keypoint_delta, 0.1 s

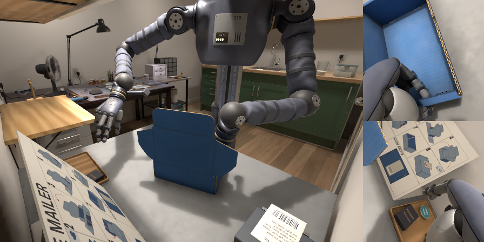R -258 300 584, -16 96 -23, -9 -25 -96, 96, tips 15 -12 123, 24 104 125, 6 106 125, -10 40 66, -22 39 60. L 133 399 514, 40 91 2, 91 -40 -15, 1, tips 15 -33 123, 17 -54 121, 6 -45 63, -10 -44 56, -22 -42 51. Base. Camera 440, 0 39 92, 100 0 0

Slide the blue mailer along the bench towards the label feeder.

R469505495483497504509504502t500500500i500502499m500500500r500500500l500500499 L493502510501499505509497501t508478492i503519490m500500501r500500500l501501501 B500500500
